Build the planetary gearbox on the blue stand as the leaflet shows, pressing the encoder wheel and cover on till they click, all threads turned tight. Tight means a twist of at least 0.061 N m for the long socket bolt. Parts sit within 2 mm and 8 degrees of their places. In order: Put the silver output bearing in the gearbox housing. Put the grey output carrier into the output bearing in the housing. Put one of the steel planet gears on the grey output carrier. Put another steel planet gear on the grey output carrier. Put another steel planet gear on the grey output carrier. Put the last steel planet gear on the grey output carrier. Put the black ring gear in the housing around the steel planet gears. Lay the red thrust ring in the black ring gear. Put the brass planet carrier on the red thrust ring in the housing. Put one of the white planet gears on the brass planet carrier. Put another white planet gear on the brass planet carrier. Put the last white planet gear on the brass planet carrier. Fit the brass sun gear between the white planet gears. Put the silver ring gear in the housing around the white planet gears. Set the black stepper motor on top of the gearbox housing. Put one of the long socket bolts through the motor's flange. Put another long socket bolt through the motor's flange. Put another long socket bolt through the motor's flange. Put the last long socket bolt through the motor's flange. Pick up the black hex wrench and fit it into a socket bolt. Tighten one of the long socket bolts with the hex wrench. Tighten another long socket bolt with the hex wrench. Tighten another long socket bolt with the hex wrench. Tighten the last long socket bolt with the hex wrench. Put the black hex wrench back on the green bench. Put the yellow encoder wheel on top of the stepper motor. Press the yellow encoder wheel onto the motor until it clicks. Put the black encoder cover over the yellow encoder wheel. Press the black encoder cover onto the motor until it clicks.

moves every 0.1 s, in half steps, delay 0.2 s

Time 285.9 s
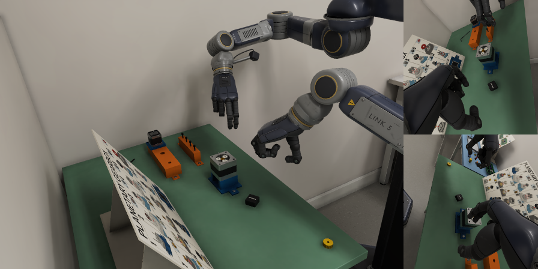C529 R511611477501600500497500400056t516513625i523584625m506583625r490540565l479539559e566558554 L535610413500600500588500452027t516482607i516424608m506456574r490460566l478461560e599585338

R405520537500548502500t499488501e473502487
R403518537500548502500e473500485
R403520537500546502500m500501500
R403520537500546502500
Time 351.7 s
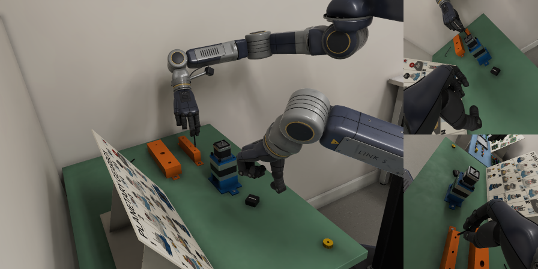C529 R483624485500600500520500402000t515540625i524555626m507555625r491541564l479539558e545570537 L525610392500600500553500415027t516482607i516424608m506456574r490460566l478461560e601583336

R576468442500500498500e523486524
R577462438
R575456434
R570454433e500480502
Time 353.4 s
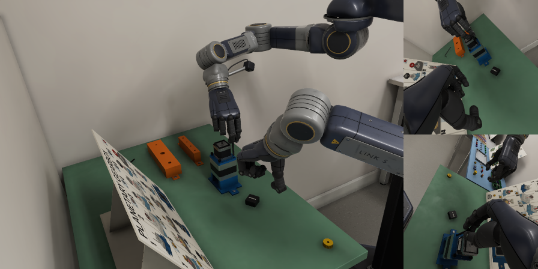C529 R512612449502600500519499402000t515540625i524555626m507555625r491541564l479539558e544563538 L525610392500600500552500415027t516482607i516424608m506456574r490460566l478461560e601583336

R509504494506500509500
hold
R504502499
hold
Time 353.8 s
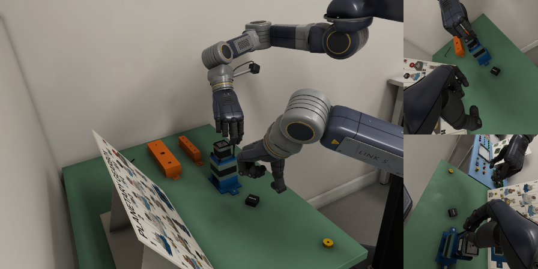C529 R512613448496600504519505402000t515540625i524555626m507555625r491541564l479539558e544561538 L525610392500600500553500415027t516482607i516424608m506456574r490460566l478461560e601583336

hold
R502500500
R502502500
hold
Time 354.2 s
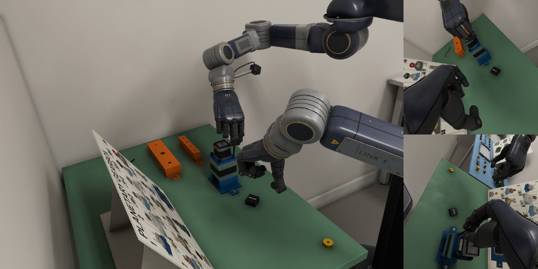C529 R513614448495600504519505402000t515540625i524555626m507555625r491541564l479539558e544561538 L525610392500600500553500415027t516482607i516424608m506456574r490460566l478461560e601584336

R502502500
hold
hold
hold
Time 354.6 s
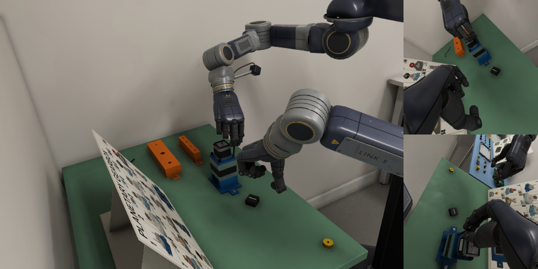C529 R513614448495600504519505402000t515540625i524555626m507555625r491541564l479539558e544562538 L525610392500600500553500415027t516482607i516424608m506456574r490460566l478461560e601583336

R502500502
R504502501500500502500
hold
hold
R502500500
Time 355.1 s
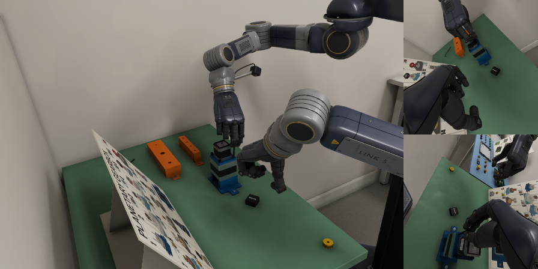C529 R513615448495600504519505402000t515540625i524555626m507555625r491541564l479539558e544562538 L525610392500600500553500415027t516482607i516424608m506456574r490460566l478461560e601584336

R502502500
R502502500
R502502500
R502502500
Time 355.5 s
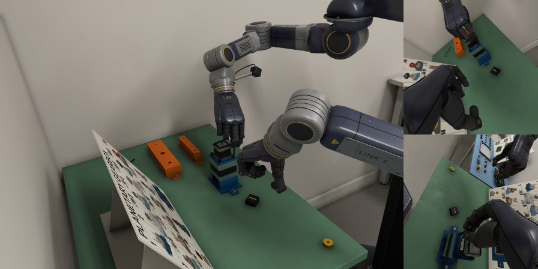C529 R513615448495600504519505402000t515540625i524555626m507555625r491541564l479539558e544562539 L525610392500600500553500415027t516482607i516424608m506456574r490460566l478461560e601583336

R502502500
hold
hold
hold
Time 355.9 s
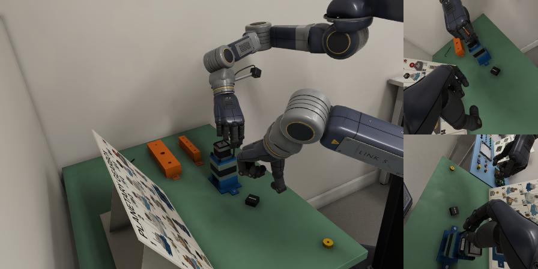C529 R513616448495600504519505402000t515540625i524555626m507555625r491541564l479539558e544563538 L525610392500600500553500415027t516482607i516424608m506456574r490460566l478461560e601584336

Rt500501500i500499500m500499500
Rt500499500i500499500m500499500
R502498500t500498500i500502500m500502500
Rt500497500i500503500m500503500
Rt500496500i500505500m500505500
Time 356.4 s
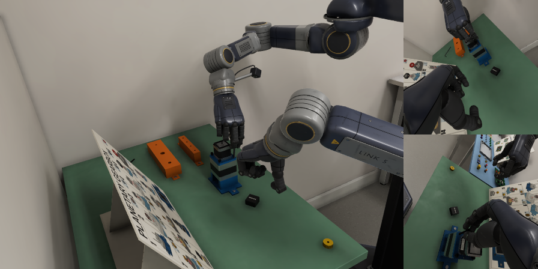C529 R513616448495600504519505402001t515539625i524555626m507555625r491541564l479539558e544563538 L525610392500600500553500415027t516482607i516424608m506456574r490460566l478461560e601584336

Rt500494500i500506500m500506500r500500501
Ri500503500m500504500l500500501
Rr500500502
Rl500500501
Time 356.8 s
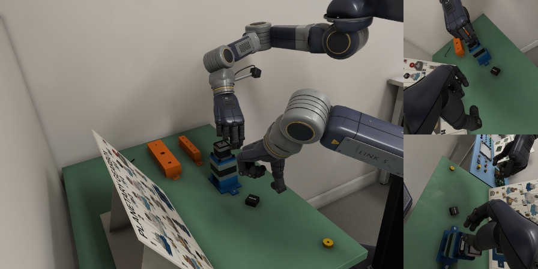C529 R512616448495600504519505402012t515534625i524561626m507561625r491540564l479539558e544563538 L525610392500600500553500415027t516482607i516424608m506456574r490460566l478461560e601584336

Rl500500501
hold
R502494500
R502490500
R504488499
R504484499e495482495
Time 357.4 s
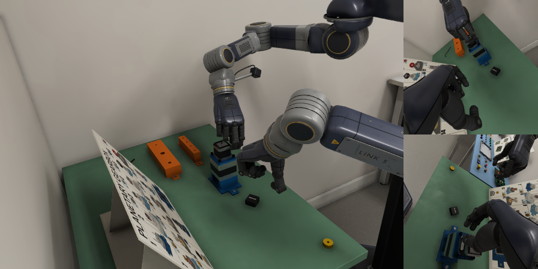C529 R512615448495600504519505402014t515532625i524561626m507562625r491540566l479539559e544563538 L525610392500600500553500415027t516482607i516424608m506456574r490460566l478461560e601584336

R502476500e495482495
R502478500
hold
hold
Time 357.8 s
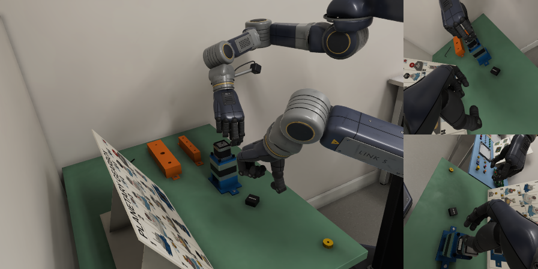C529 R512612448495600505519506402014t515532625i524561626m507562625r491540566l479539559e544560538 L525610392500600500553500415027t516482607i516424608m506456574r490460566l478461560e601583336

hold
hold
R518494498500496500500
R536490497500490498500
R560482496500484498500
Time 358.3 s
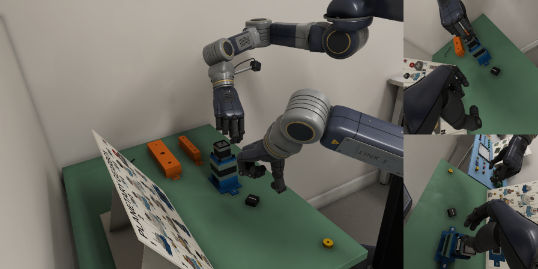C529 R513611448495600504519505402014t515532625i524561626m507562625r491540566l479539559e544560538 L525610392500600500553500415027t516482607i516424608m506456574r490460566l478461560e601583336

R581476496500480498500e511488512
R593472496499478496500e511486512
R599472495497474496500e507494507
R602472492497474496500e503498504
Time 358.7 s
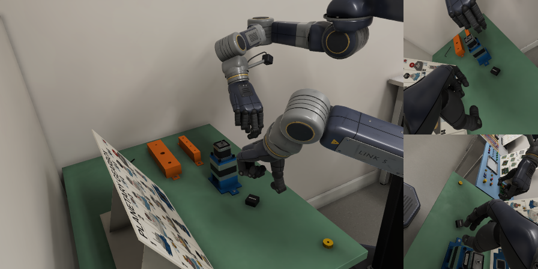C529 R527607448495600503532505405014t515532625i524561626m507562625r491540566l479539559e546559540 L525610392500600500552500415027t516482607i516424608m506456574r490460566l478461560e601583336

R601472494499474494500e500494500 Le500500500
R595472496499476494500e495494495
R585476496499478496500e495494493
R564484495497484496500e492498491
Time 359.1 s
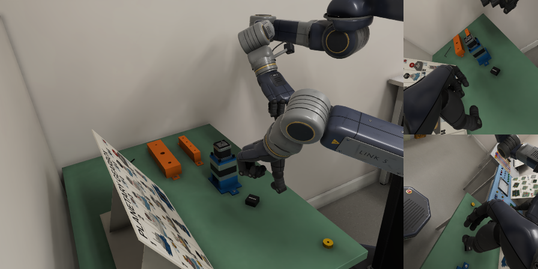C529 R548601446498600501550502413014t515532625i524561626m507562625r491540566l479539559e548557542 L525610392500600500552500415027t516482607i516424608m506456574r490460566l478461560e602583336

R540488496500490498500e493498495
R520494498
R508498500500498498500
L502496500
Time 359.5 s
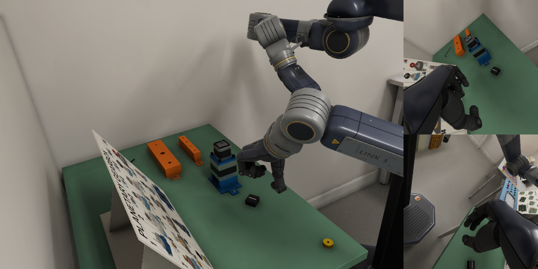C529 R560598446499600500559501419014t515532625i524561626m507562625r491540566l479539559e547555541 L525610392500600500553500415027t516482607i516424608m506456574r490460566l478461560e601583336

hold
R502500500
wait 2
R502500500
hold
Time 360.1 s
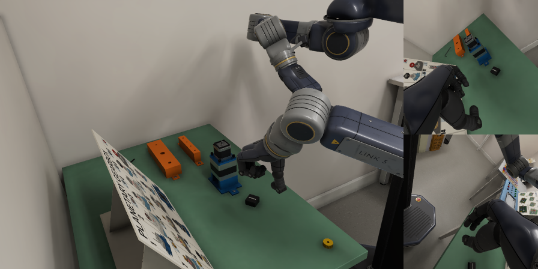C529 R560597446500600500559500419014t515532625i524561626m507562625r491540566l479539559e547556541 L525610391500600500553500415027t516482607i516424608m506456574r490460566l478461560e601584336

R502500500
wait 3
R504500497 B500500499
R506500497 B501500498
R506498497500498500500 B501499496
R505498495 B502499495
R505500493500498500500 B502499494
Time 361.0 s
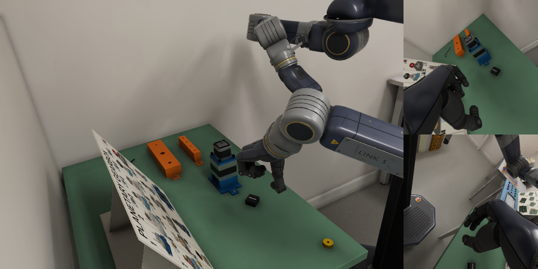C529 R560598445500600500559500419014t515532625i524561626m507562625r491540566l479539559e546556541 L525610392500600500552500415027t516482607i516424608m506456574r490460566l478461560e601584336

R507500493500496502500 B502499493
R510500490 B502498492
R512498489500496500500 B503498491
R510498490500496500500 B504498490
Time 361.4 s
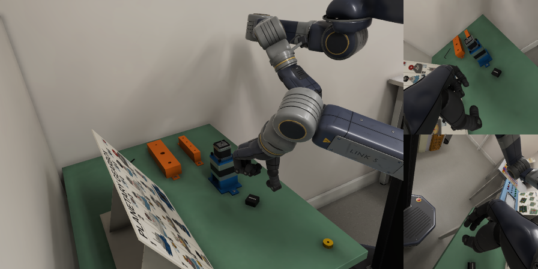C529 R560598445500600500559500419014t515532625i524561626m507562625r491540566l479539559e545556541 L523610394500600500551500414027t516482607i516424608m506456574r490460566l478461560e598584337

R509500486500496500500 B504498488
R511500484500494500500 B504497487
R513498485500494500500 B504497486
R515498485500494500500e482494481 B504497486
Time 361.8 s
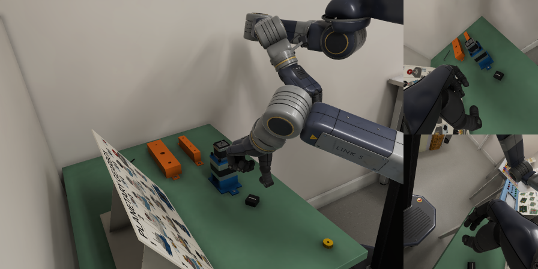C529 R560598445499600500559501419014t515532625i524561626m507562625r491540566l479539559e543555541 L519610398500600500548500412027t516482607i516424608m506456574r490460566l478461560e593584338

R515500483498494500500e484490479 B505497485
R515500481500494500500e481492475 B505497484
R514498479500494500500 B505497482
R516498478500494500500 B506496481
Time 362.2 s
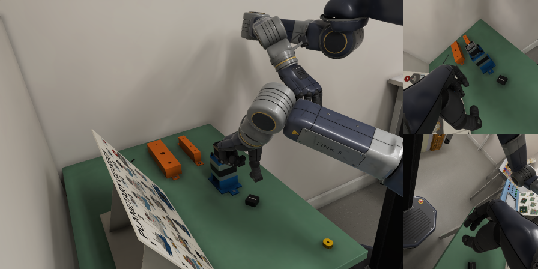C529 R560598446499600500559500419014t515532625i524561626m507562625r491540566l479539559e541554541 L515610403500600500544500410027t516482607i516424608m506456574r490460566l478461560e586584341

R518498480498492500500 B506496481
R518500478500492500500 B506496481
R518500476500492500500 B506496480
R520500476500492500500 B507496479
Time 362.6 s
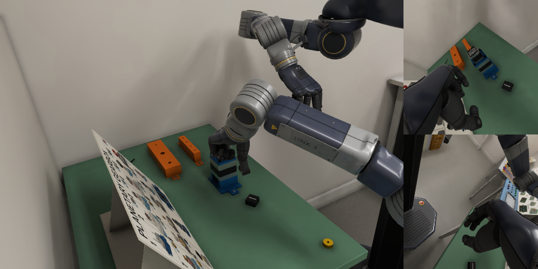C529 R560598446500600500559500419014t515532625i524561626m507562625r491540566l479539559e539553541 L510610411500600500539500408027t516482607i516424608m506456574r490460566l478461560e577584344

R520498476500492500500e477490466 B507496478
R519498474500490500500e475490466 B507496477
R519500474498490500500e477496466 B507495477
R521500473498492500500e479496465 B507495477
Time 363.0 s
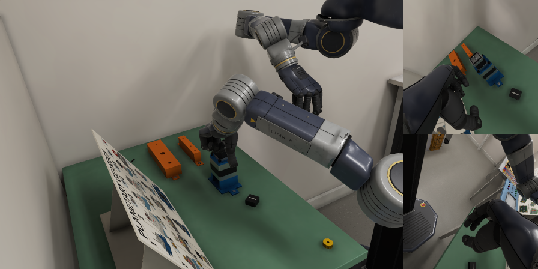C529 R560598446500600501559501419014t515532625i524561626m507562625r491540566l479539559e536552541 L504610419500600500533500406027t516482607i516424608m506456574r490460566l478461560e567584349

R521498473500492500500 B508495476
R521498473500490500500 B508496476
R521500473500490500500 B508495476
R521500471500490500500 B507495476
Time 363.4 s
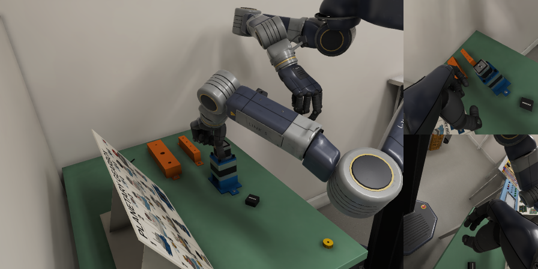C529 R560598446500600500559500419014t515532625i524561626m507562625r491540566l479539559e534550541 L499610430500600500526500404027t516482607i516424608m506456574r490460566l478461560e556584355

R523500473498490500500 B507495475
R523500473498490500500 B508495475
R523498471500490500500e480490459 B508495475
R519498472500490500500 B508495475
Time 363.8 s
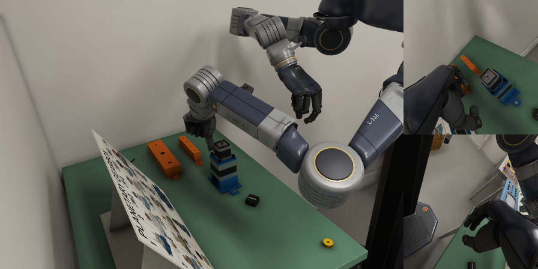C529 R560598446500600500559500419014t515532625i524561626m507562625r491540566l479539559e532550541 L494610440500600500519500402027t516482607i516424608m506456574r490460566l478461560e546584361

R521500471500490500500 B508495475
R523500473500492500500 B508495475
R523500473500492500500 B507495475
R521498473498490500500 B507495476
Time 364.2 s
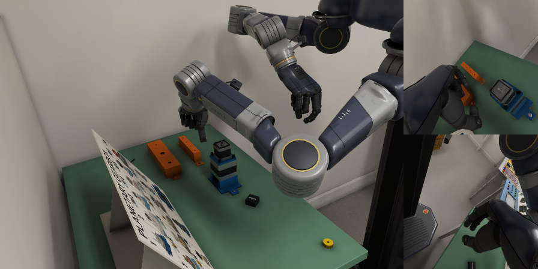C529 R560598446500600500559500419014t515532625i524561626m507562625r491540566l479539559e530548541 L490610452500600500512500401027t516482607i516424608m506456574r490460566l478461560e535584369

R521498473498490500500 B507496476
R521500473500490500500 B508496476
R519500472500492500500e486492462 B508495476
R519500474500492500500 B507495477
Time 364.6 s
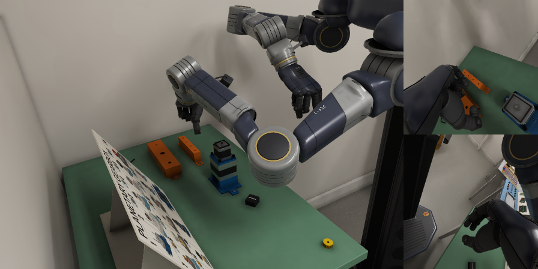C529 R560598446500600500559500419014t515532625i524561626m507562625r491540566l479539559e529548541 L487610464500600500504500400027t516482607i516424608m506456574r490460566l478461560e526584378

R520500478500490500500 B507496478
R520498476500490500500 B507496478
R517498474500492500500 B507496479
R518500476500492500500 B506496480
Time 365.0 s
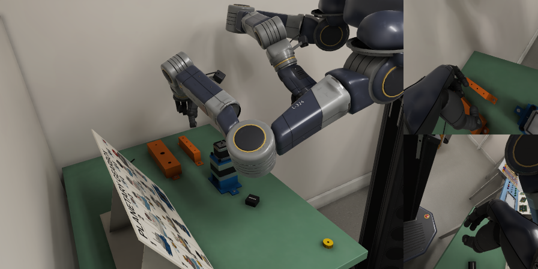C529 R560598446500600500559500419014t515532625i524561626m507562625r491540566l479539559e529547540 L484610475500600500497500400027t516482607i516424608m506456574r490460566l478461560e518584386

R518500478498492500500 B506496480
R518498480498494500500 B506496480
R518498480500494500500 B506496482
R517500480500492500500 B505496483
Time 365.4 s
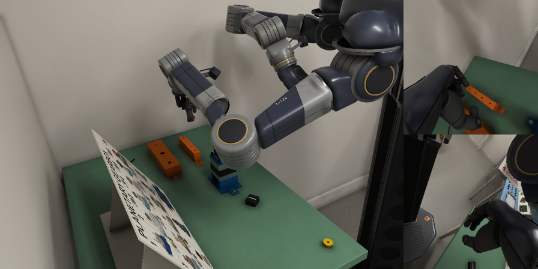C529 R560598446500600500559500419014t515532625i524561626m507562625r491540566l479539559e529547540 L483610485501600500491500400027t516482607i516424608m506456574r490460566l478461560e511584395

R515500481500492500500e493494477 B505497483
R515500483500494500500e494496481 B505497484
R513500483500496502500 B505497485
R511500486500496502500 B504497486
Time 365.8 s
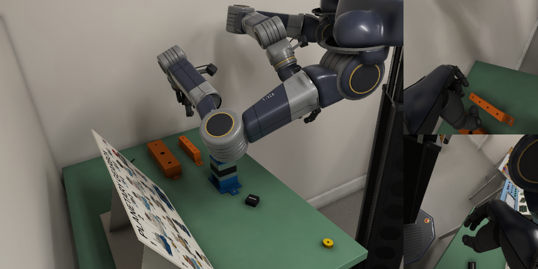C529 R560598446500600500559500419014t515532625i524561626m507562625r491540566l479539559e529547541 L483610494500600500485500401027t516482607i516424608m506456574r490460566l478461560e505584402

R512498487500494500500 B504498487
R512498487 B504498489
R511498486498496500500 B504498490
R510500488498496500500 B503498491
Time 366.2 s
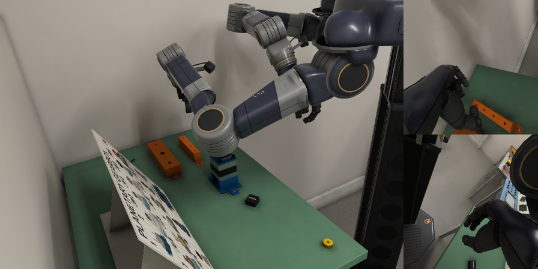C529 R560598446500600501558501419014t515532625i524561626m507562625r491540566l479539559e529547541 L483610501500600500481500402027t516482607i516424608m506456574r490460566l478461560e501584408

R509500492500496500500 B502498491
R509500492 B502498492
R509500494500498500500 B502499494
R505500495 B502499495
